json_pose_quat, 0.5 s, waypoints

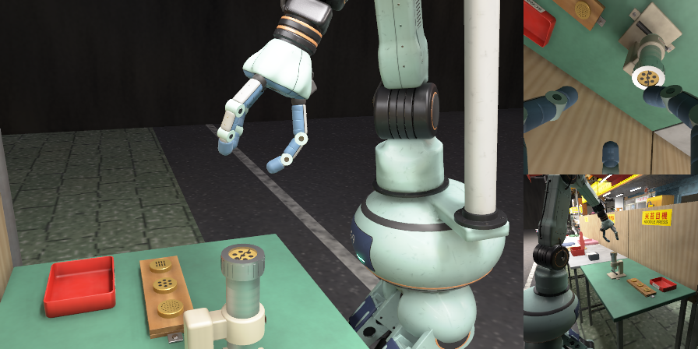R 340 359 339, 43 12 -90, -36 93 -5, 71, tips 0 -44 146, 38 22 147, -38 22 147. Base. Camera 371 971 498, -8 -95 -30, -100 8 1
{"arm": {"position": [0.340, 0.359, 0.339], "rotation": [0.226, -0.183, 0.957, 0.019], "gripper": 0.071, "thumb": [0.000, -0.044, 0.146], "index": [0.038, 0.022, 0.147], "middle": [-0.038, 0.022, 0.147]}, "base": [0.000, 0.000, 0.000]}

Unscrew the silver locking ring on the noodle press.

{"arm": {"position": [0.330, 0.431, 0.306], "rotation": [0.127, 0.019, 0.979, 0.159]}}
